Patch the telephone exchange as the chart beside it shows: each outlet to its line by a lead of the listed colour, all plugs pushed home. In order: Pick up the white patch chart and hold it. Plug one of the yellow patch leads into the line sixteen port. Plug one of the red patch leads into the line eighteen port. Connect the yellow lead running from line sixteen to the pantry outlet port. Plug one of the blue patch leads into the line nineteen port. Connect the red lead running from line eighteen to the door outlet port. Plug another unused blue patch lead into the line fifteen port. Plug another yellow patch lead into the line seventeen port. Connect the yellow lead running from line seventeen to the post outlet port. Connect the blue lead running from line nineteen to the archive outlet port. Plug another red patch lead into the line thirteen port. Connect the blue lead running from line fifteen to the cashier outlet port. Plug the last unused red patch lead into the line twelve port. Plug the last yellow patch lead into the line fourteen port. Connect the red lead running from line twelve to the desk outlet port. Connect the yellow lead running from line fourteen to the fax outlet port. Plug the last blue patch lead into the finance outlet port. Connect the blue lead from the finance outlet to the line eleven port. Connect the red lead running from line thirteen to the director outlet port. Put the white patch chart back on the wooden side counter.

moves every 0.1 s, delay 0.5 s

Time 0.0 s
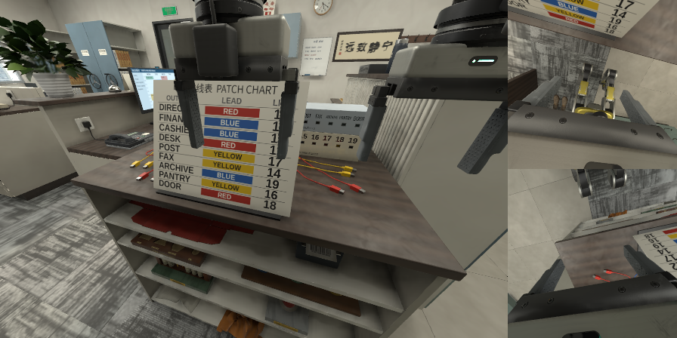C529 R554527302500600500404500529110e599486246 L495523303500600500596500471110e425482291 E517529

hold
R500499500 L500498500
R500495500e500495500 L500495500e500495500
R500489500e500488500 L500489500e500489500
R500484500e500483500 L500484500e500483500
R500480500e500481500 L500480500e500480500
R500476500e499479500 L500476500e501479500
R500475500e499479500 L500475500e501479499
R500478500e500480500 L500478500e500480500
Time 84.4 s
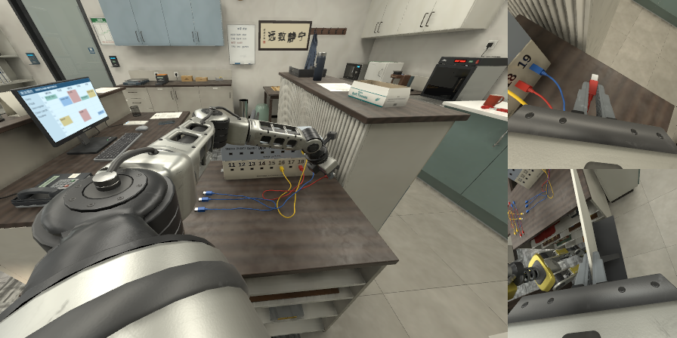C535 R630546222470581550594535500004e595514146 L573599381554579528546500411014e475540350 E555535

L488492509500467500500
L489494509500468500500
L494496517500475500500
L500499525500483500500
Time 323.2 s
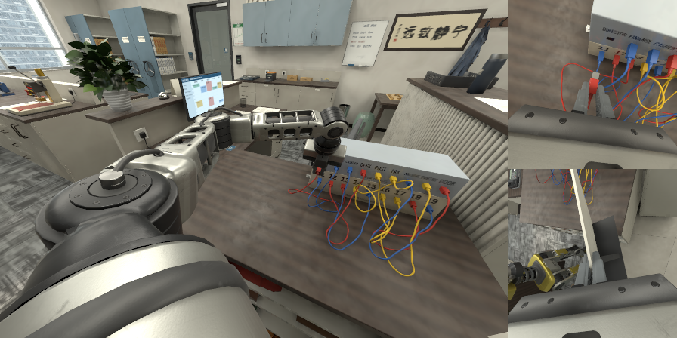C535 R631547222470581550594534500004e595514146 L559589371515593534591501458014e477542349 E555535

L500501502
hold
hold
hold
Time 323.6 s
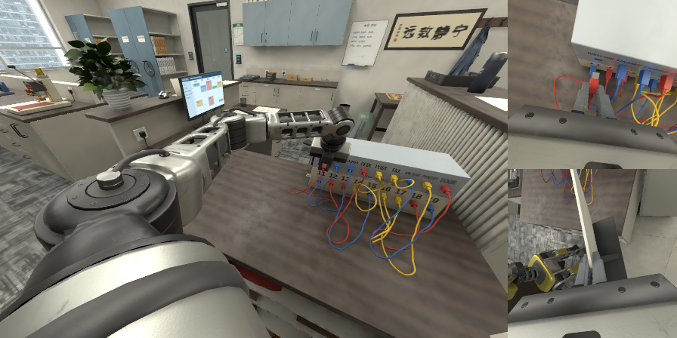C535 R631546222470581550594534500004e595514146 L565591379515593534590501457014e485542348 E555535

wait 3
L500500501
L501500503
L503500504500499500500
L503499505
L502499505
L502500506
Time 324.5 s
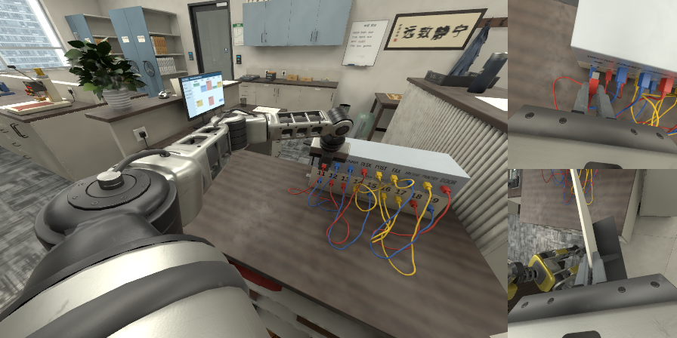C535 R631546222470581550594535500004e595514146 L566591380516593534590500457014e486542348 E555535

L502500505
L502500505
L502500505
L502500505
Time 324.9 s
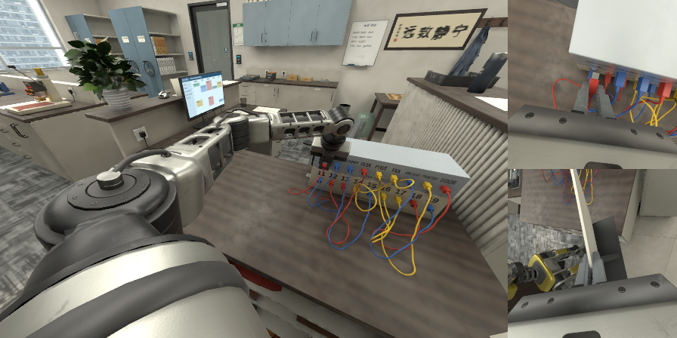C535 R631546222470581550594535500004e595514146 L567591381516593534591500458014e487542348 E555535

L503500506
L503500507
L503500508
L504501509
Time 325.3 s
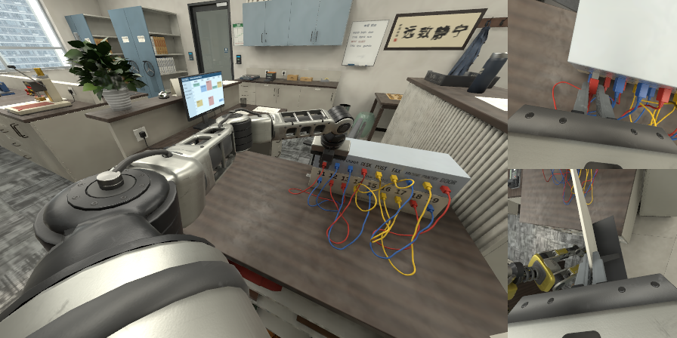C535 R631546222470581550594535500004e595514146 L568591384516593534591500458014e489542347 E555535

L504501510
L504501511
L503501508
hold
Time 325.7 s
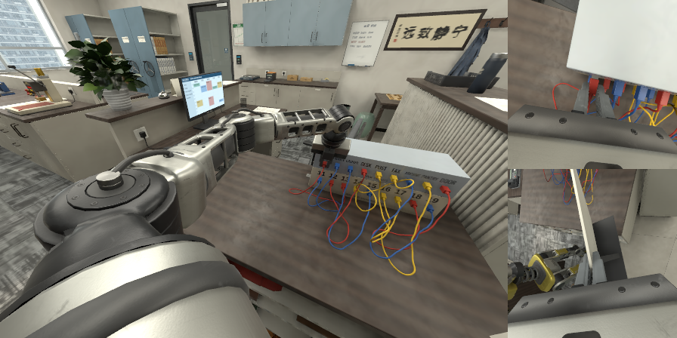C535 R631546222470581550594534500004e595514147 L569591385515593533591500458014e491542347 E555535

hold
L502501504
L500501502502500498514
L500501501
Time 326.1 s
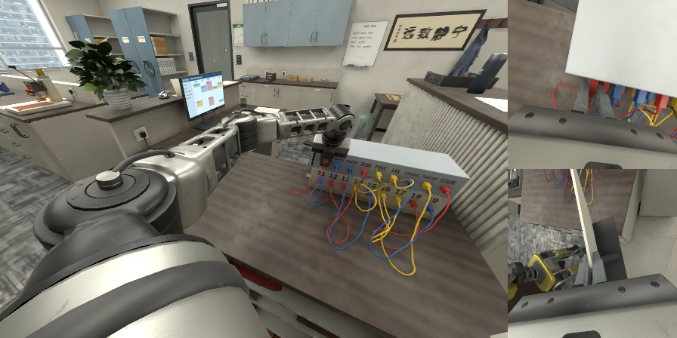C535 R631546222470581550594534500004e595514147 L569591387515594532591500458014e493542347 E555535

hold
hold
L499499499
L498494496
L495487491
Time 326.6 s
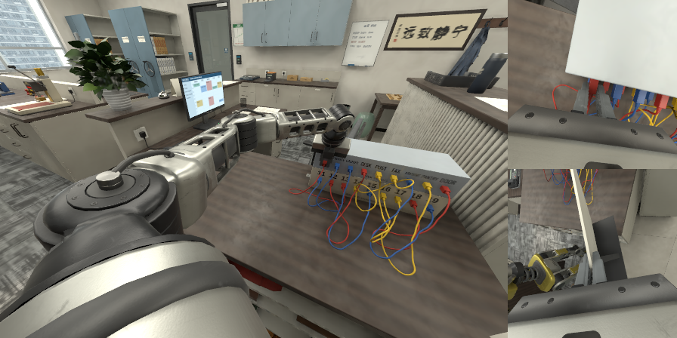C535 R631546222470581550594534500004e595514147 L569591386515593533591500458015e492542347 E555535

L488477484500501500500
L480470478499502501500
L474472477496507502500e471488505
L469477479494512503540e469487505
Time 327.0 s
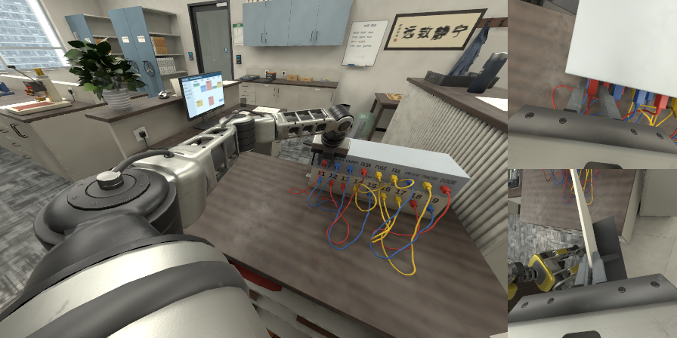C535 R631546222470581550594535500004e595514146 L569591386516593534591499458028e491542347 E555535

L462481478494513504540
L457482477493513505540
L458481477494513505540
L460484479495511504528
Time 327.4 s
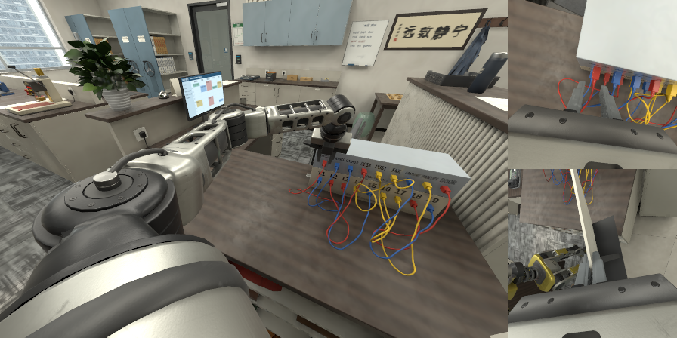C535 R631546222470581550594535500004e595514146 L564582380516593533590500457028e484539349 E555535

L470489484496507503500
L481493490498504502500
L491497495
hold
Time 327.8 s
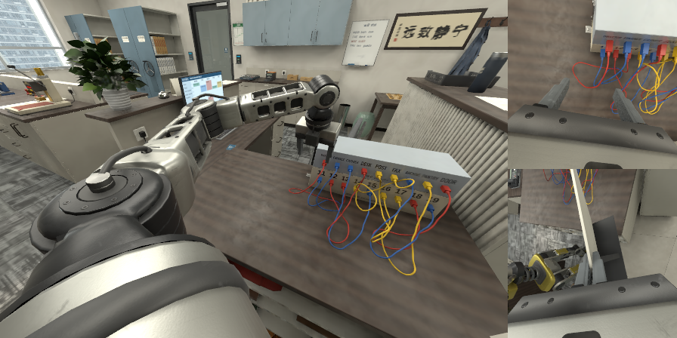C535 R631545222470581550594535500004e595514146 L548572370517596522581500441082e468535350 E555535

hold
hold
R500495500
R500491500
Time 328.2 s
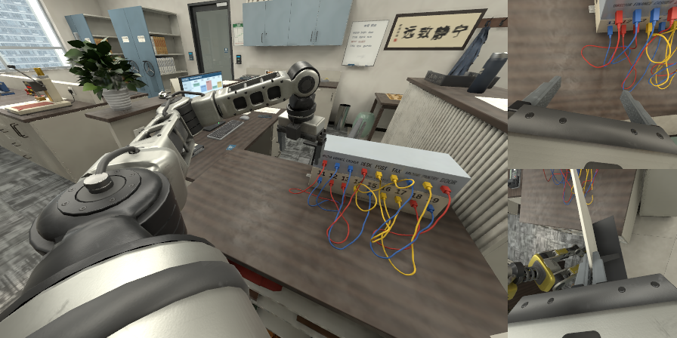C535 R631546222470581550594534500004e595514146 L535567363515598516573500432110e458534349 E555535

R499489500
R499490500
hold
R500497499
R500498499
